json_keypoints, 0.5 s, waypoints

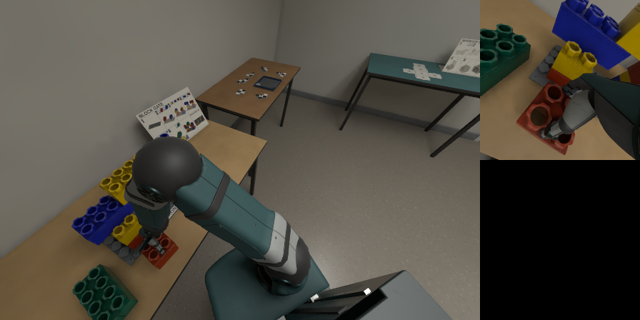R 339 367 104, -28 3 -96, 83 51 -22, 83, tips 15 0 125, 21 97 126, 4 98 126. Base. Camera 11 141 856, 60 -27 -75, -41 -91 0
{"arm": {"points": [372.0, 363.3, 219.2, 296.2, 340.7, 115.4, 381.7, 392.7, 92.4], "thumb": [15.1, -0.3, 125.0], "index": [21.3, 96.9, 125.9], "middle": [4.0, 97.6, 125.6]}, "base": [0.0, 0.0, 0.000]}

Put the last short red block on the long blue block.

{"arm": {"points": [397.8, 395.7, 329.1, 327.9, 376.7, 223.8, 401.2, 421.4, 204.0], "thumb": [15.3, 15.3, 126.0], "index": [21.2, 84.3, 127.5], "middle": [4.0, 90.2, 126.0]}, "base": [-0.1, 0.0, 0.000]}
